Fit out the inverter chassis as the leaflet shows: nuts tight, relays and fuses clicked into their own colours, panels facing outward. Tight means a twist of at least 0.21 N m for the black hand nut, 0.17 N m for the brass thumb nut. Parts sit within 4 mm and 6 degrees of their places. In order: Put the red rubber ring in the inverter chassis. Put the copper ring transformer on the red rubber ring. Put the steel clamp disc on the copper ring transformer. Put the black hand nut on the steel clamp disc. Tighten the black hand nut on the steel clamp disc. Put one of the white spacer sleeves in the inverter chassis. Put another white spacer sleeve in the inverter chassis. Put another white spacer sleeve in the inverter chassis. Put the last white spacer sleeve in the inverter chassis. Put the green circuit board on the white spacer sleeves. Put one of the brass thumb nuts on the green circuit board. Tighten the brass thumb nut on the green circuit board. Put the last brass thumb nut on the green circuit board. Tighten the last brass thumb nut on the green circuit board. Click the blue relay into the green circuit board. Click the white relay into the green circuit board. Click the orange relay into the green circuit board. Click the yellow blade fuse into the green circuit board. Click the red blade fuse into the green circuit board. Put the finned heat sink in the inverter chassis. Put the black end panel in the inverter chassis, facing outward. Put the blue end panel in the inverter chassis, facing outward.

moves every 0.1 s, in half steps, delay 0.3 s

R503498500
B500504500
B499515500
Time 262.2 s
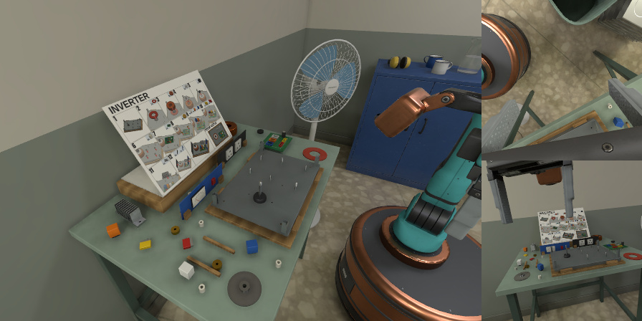C535 R584571312500600500424500435110

B497529500
B496543500
B495553501
B494559501
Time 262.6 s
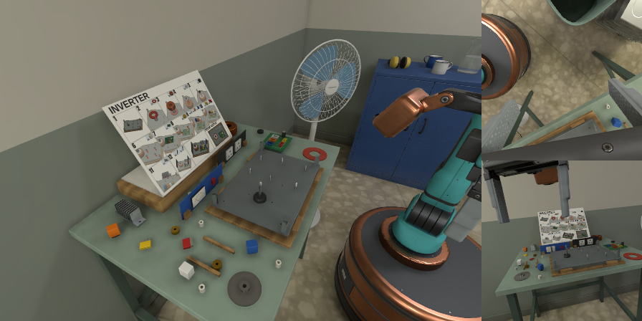C535 R580571309500600500424500435110

B494561501
B495559500
B495553500
B496543501
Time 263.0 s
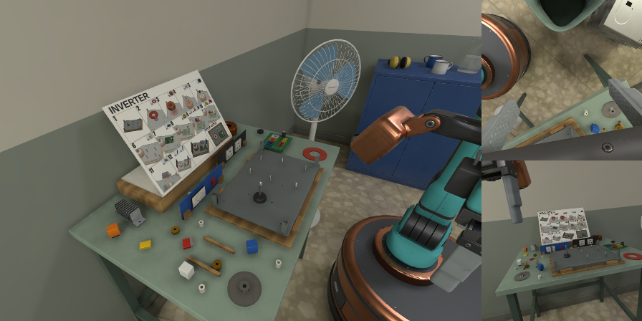C535 R563572291500600500424500435110

B497530501
B499515500
hold
hold
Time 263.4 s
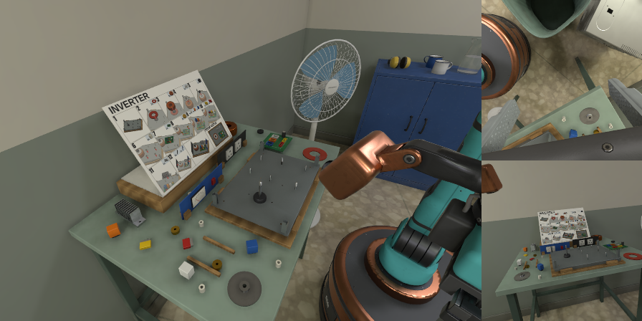C535 R551572277500600500424500435110

hold
hold
R506496518
R510496546
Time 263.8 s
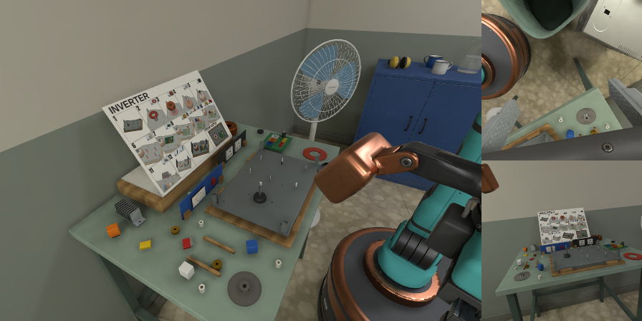C535 R550571277500600500424500435110

R518502587
R523510620500498500500
R526520647
R529528660
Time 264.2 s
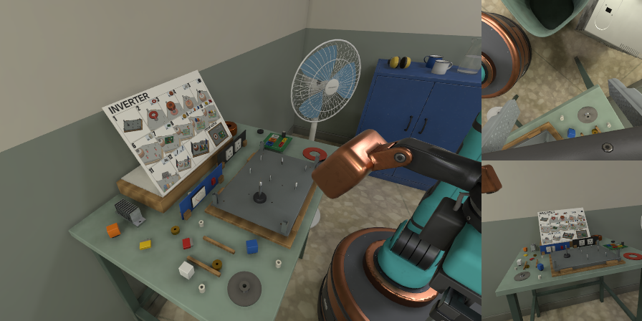C535 R551571283500600500424500435110

R531534664502498501500
R529536665
R529536665502498501500
R529538665
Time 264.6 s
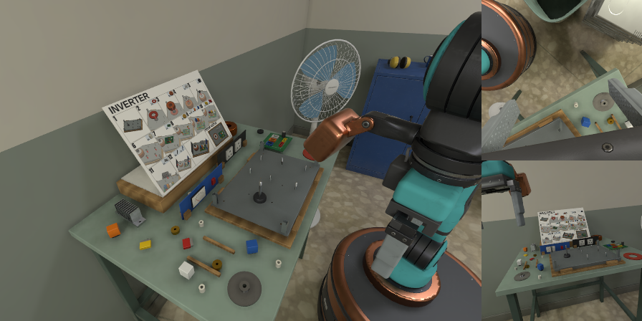C535 R555576308501600499425500434110

R531540664502498501500
R531542664
R531542664
R528544664504498501500
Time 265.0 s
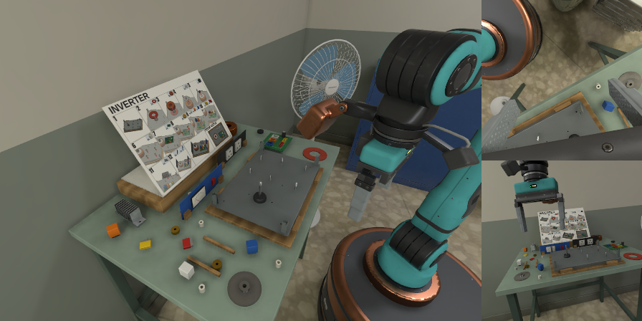C535 R559583335501600499426500433110

R529544662
R527544658
R527546655502498501500
R526546654
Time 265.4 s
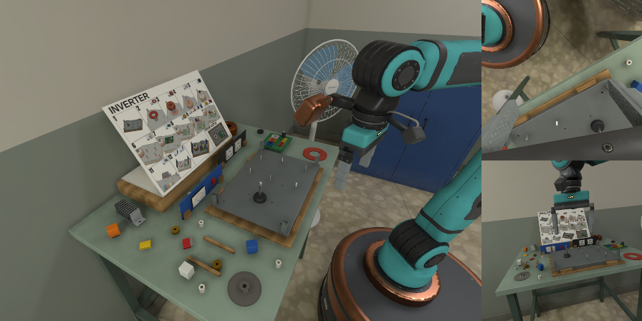C535 R563590363500600499427500432110

R527548655503498500500
R526550654
R526550654504498501500
R527554653
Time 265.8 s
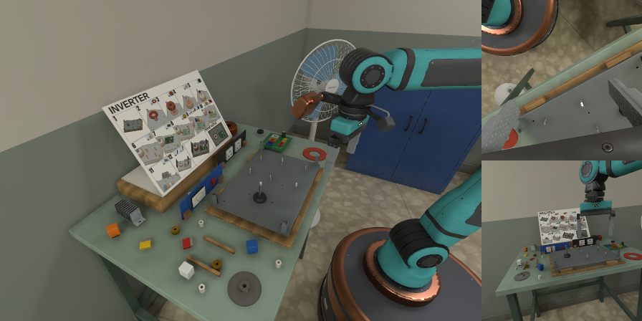C535 R567598389500600498427499431110

R526556654504498501500
R527560655
R526564657
R527568655503498500500
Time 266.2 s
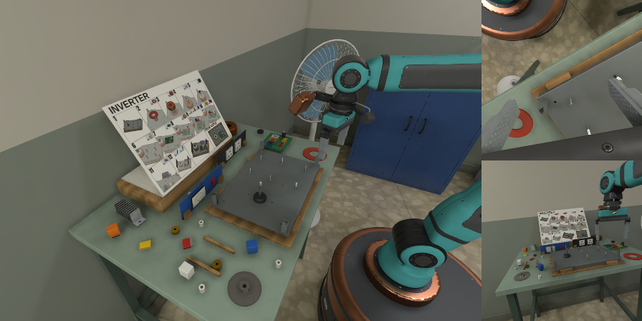C535 R571607414500600498428499431110

R525574648
R525576640
R520576618504498498500
R517572591
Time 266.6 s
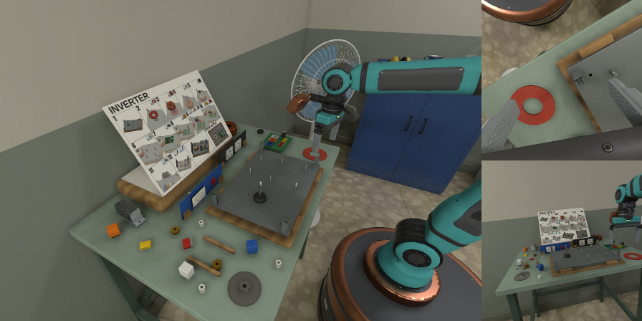C535 R575619439499600498428499430110

R512562560
R507548535
R503530518
hold
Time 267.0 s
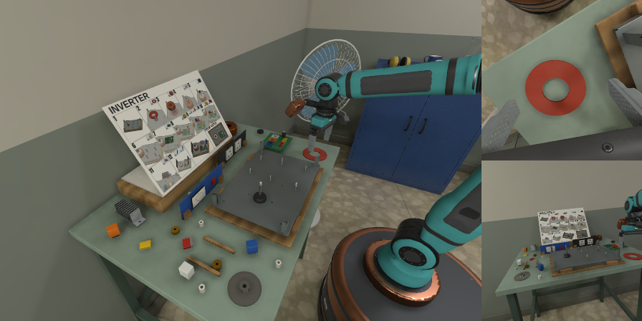C535 R578631456500600499429499430110

hold
hold
R501498498
hold
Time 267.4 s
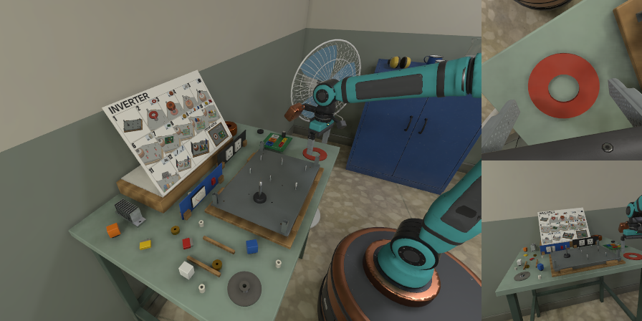C535 R578635459500600500429500430110

hold
R503496497
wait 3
R500500500
R497512500
R494524500499500502500
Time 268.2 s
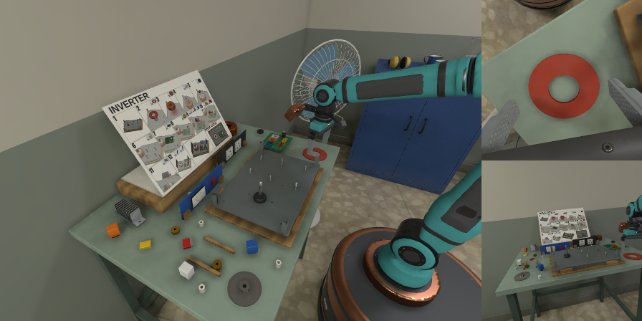C535 R578635458500600500429500430110

R494532500
R497530500
R500524500
R501520498
hold
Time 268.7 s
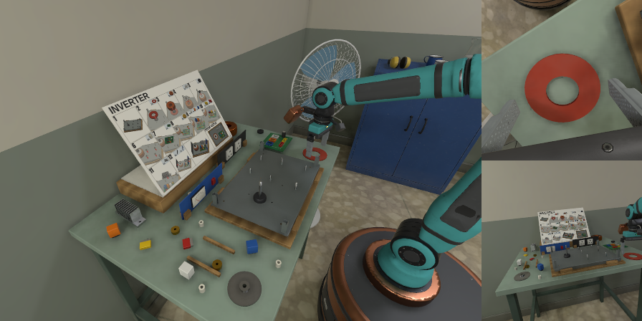C535 R577639459500600499429500430110

hold
hold
hold
R500498500500500500474
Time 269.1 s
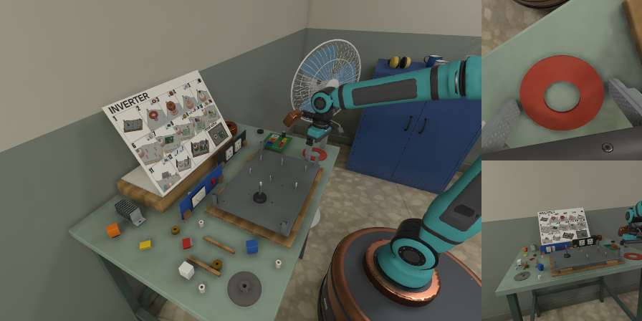C535 R577642459500600499429499430110

hold
hold
hold
hold
hold
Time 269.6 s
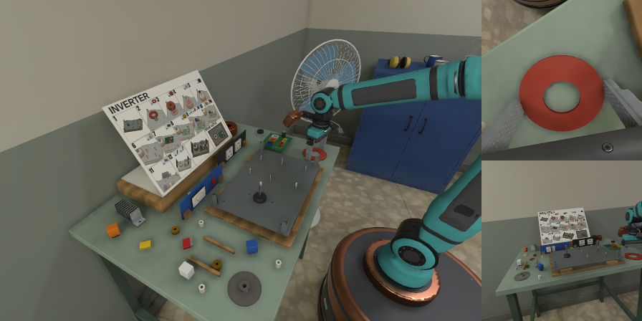C535 R577642459500600499429499430098

R500478497
R498454493
R483420477
R466398457500498500500
R439392429
R421400408500498500500
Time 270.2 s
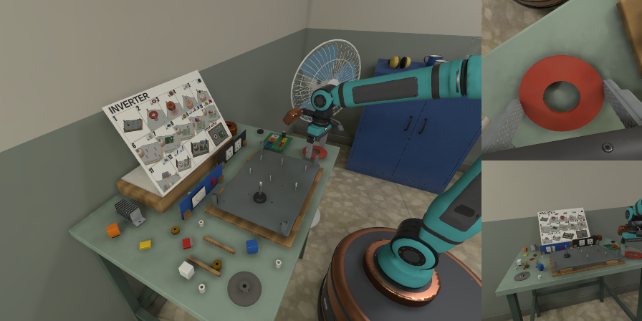C535 R576637458500600499429499430098

R407420391500498500500
R399436381
R395450377499498502500
R391460375
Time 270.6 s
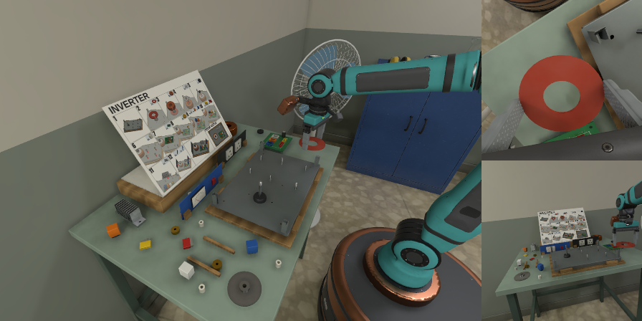C535 R565620444500600501430501429098

R390470373497496500500
R390478371
R388486369
R390492371499498502500
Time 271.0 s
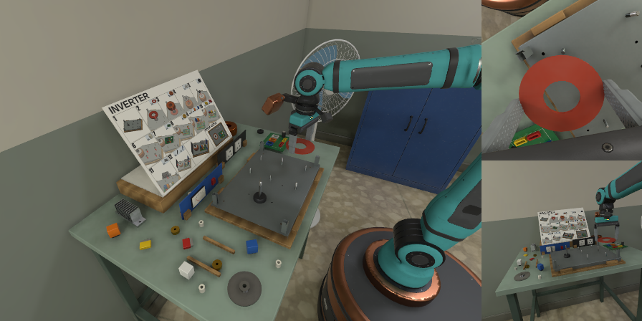C535 R547613424500600501431501428098

R393496376
R401500385499498502500
R415506400
R432510420
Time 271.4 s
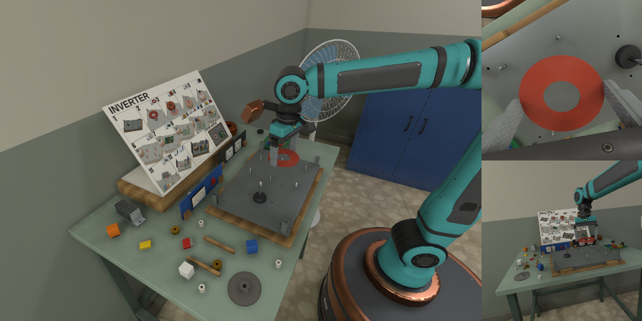C535 R529611403501600501432501427098

R452512443
R470514464499498502500
R486508480
hold
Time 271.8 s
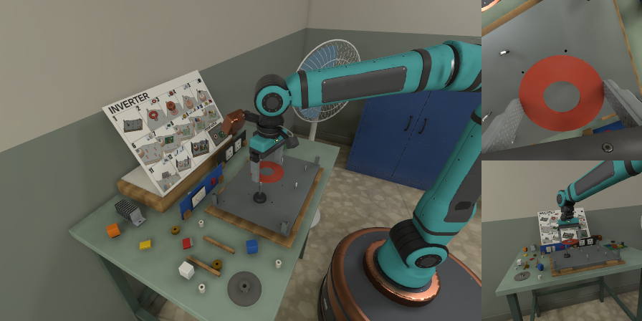C535 R516612388501600501432501426098

hold
hold
hold
hold
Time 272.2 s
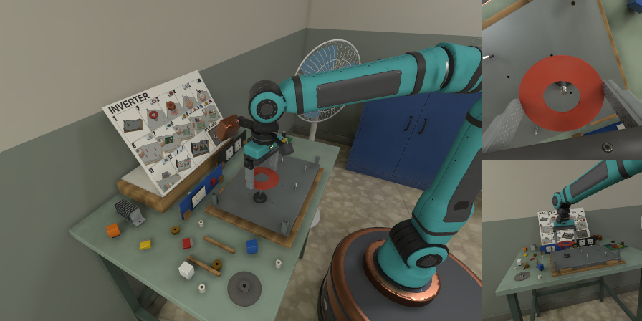C535 R514614386500600500433500426098

hold
R503498503
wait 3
R503496500
hold
hold
R501514498
R498532499
R497554497
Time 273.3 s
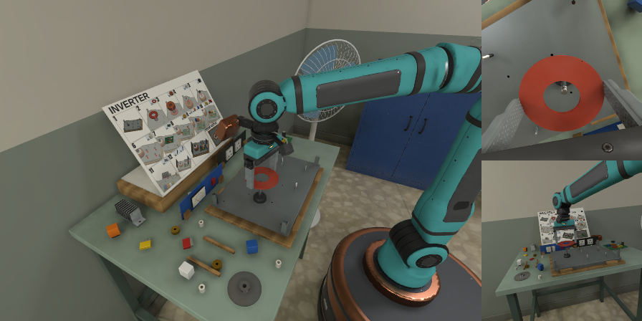C535 R514614386500600500433500426098

R498566499
R501566498
R503558500
R503544500
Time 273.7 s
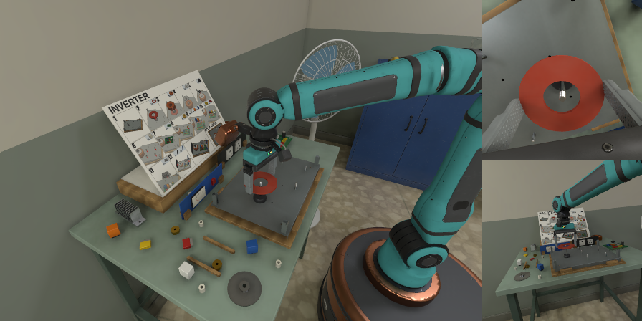C535 R513621386500600500433500426098

R503532500
R503524500
R503520500
R503518500
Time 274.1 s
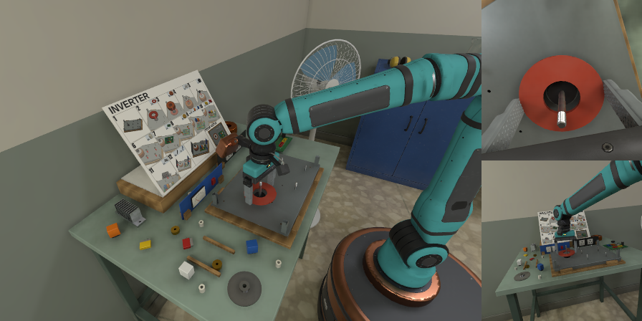C535 R514630386500600500433500426098

R503514500
R503508500
hold
hold
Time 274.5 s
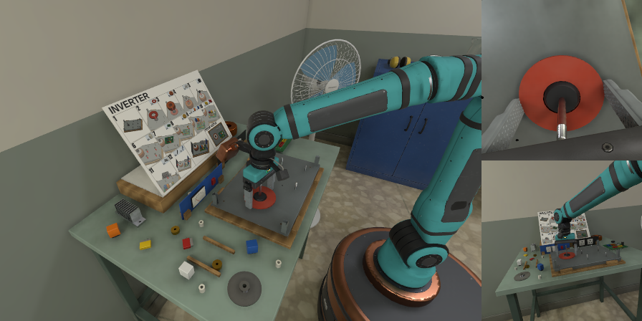C535 R514634386500600500433500426098

hold
R503498500499500502514
R503498500499500502508
hold
hold
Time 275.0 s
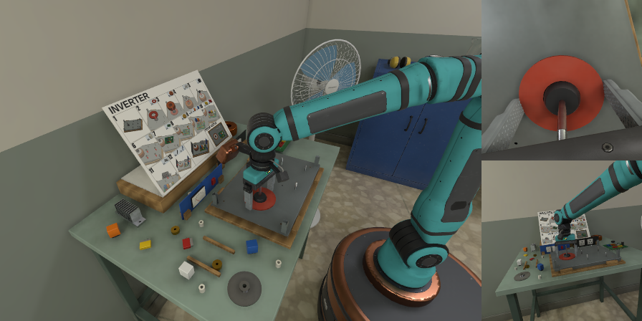C535 R514634386500600500433500426099

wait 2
R500476503500502500500
R499454510500506500500
R494434540500518500500
R493428576500532500500
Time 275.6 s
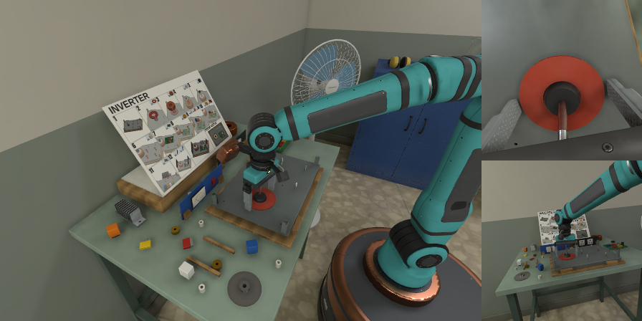C535 R514634386500600500433500426106

R491436611500546500500
R494452632500554500504
R499466645501556498500
R505476650501556498500
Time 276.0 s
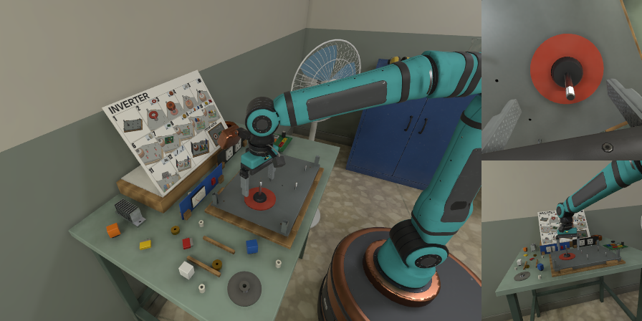C535 R512623396499600499422499437106

R510484654501554498500
R513488654503554500500
R514494655503554500500
R514496655503554500500
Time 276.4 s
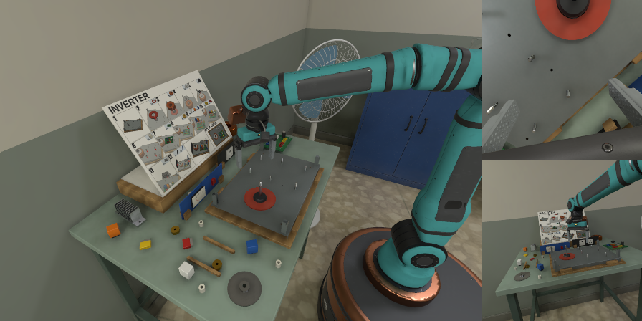C535 R512619420500600499406500465110

R514498655503556500500
R511500655501556498500
R508502653501556498500
R504502651500556500500
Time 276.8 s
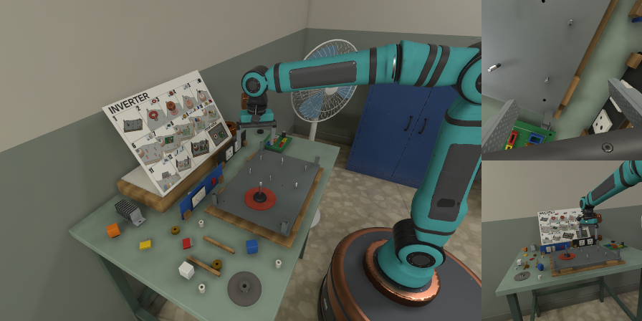C535 R513618446500600500400500496110

R497506651502558501500
R491508648503560500500
R478510645503564500500
R463512637501566498500
